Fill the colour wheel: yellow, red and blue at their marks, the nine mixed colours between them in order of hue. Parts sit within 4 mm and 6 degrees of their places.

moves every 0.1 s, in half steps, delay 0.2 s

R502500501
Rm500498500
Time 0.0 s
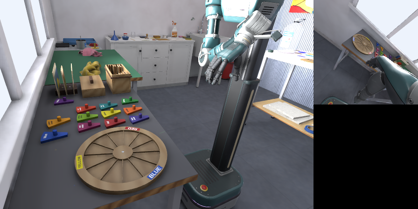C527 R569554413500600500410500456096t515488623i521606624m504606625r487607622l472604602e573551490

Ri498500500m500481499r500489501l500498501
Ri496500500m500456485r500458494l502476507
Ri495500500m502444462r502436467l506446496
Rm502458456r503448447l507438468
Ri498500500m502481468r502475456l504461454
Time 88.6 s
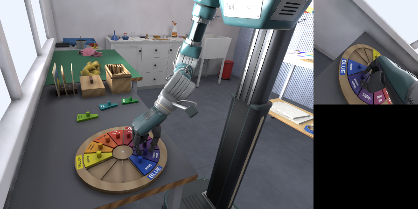C527 R498596357499600498409499458011t515528624i515565626m507543570r490540563l478540557e537552450

R503494500r500500502l500500501
R503484500m500501502
R500468503500502500500
R496452509500504500500l501499501
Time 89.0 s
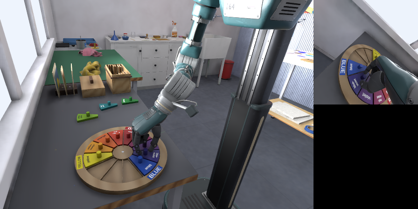C527 R498596357499600498409498458011t515528624i515565626m507543573r490540565l478540558e537552450

R488450523500510500500
R478464543500520500500
R465482564501530498500
R454492583501538498500e505494536
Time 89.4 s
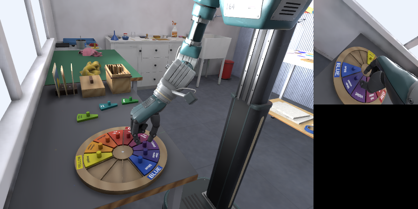C527 R496587360499600498408499462011t515528624i515565626m507543574r490540566l479539560e536552451

R445498598500546500500e505492544
R439500609502550501500
R438500611502552501500
R438498611501552498500
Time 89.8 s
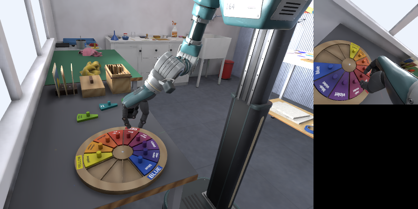C527 R486586378499600498401499489011t515528624i515565626m507543574r490540566l479539560e538551458

R438500611501552498500e501492528
R436500610501552498500e495492526
R436500610502552501500e495492521
R437498613502550501500e494494515
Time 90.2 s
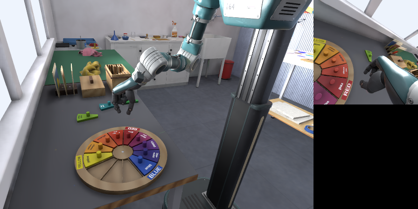C527 R473585400500600499403500525011t515528624i515565626m507543574r490540566l479539560e540550465

R439498609503550500500e487494511
R443500604503548500500e482496504
R448504591502544501500e482496501
R457516575502536501500
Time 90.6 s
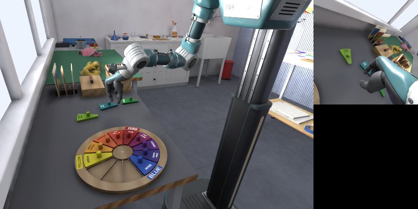C527 R460586423500600499418501557011t515528624i515565626m507543574r490540566l479539560e538548468

R468524556500526500500
R482530534500516500500
R493524517502508501500
hold
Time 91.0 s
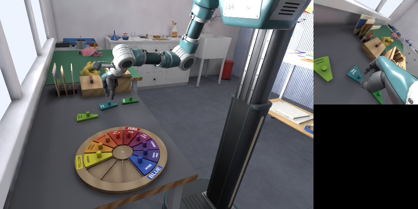C527 R451589437500600499433501574011t515528624i515565626m507543574r490540566l479539560e535548468

R501502498
R501500498500500500500
hold
R503498500
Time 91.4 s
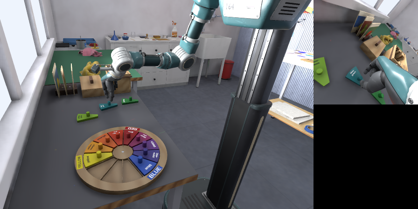C527 R450592438500600500435500576011t515528624i515565626m507543574r490540566l479539560e535548467

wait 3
R502506497
R502514497
R502522497
R503528500t500503500i500495500
